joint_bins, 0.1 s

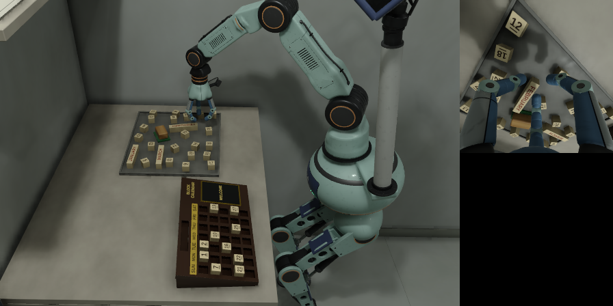R joints 28 27 97 7 47 -130, 436 -246 63, 1 0 -100, -12 99 0, 38, tips 0 -28 147, 23 14 146, -23 14 147. Torso joints 198. Base. Camera 443 1186 960, -7 -80 -60, -100 7 2

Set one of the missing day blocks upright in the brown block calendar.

127 130 122 127 132 129 69 128 128 128 128 128 128 128 128 128 128 128 128 128
